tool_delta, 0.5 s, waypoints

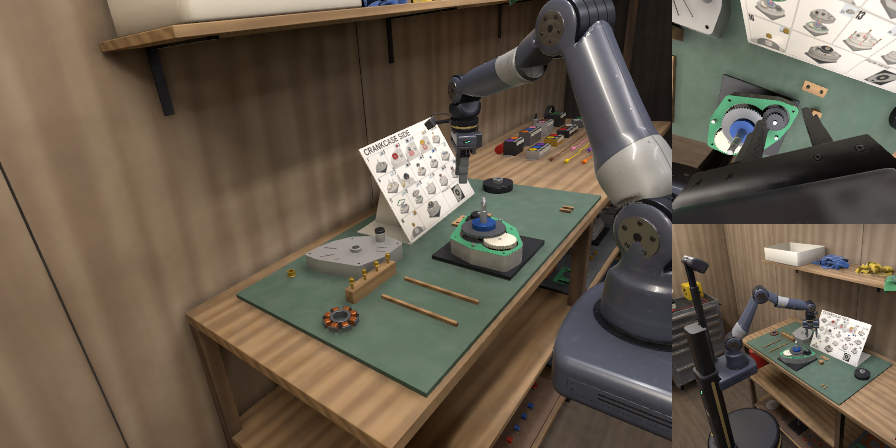R 287 388 1119, -5 100 5, 10 -5 99, 52. Base. Camera 581, -5 40 92, 99 13 0

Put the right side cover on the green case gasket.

R676423540503496527500
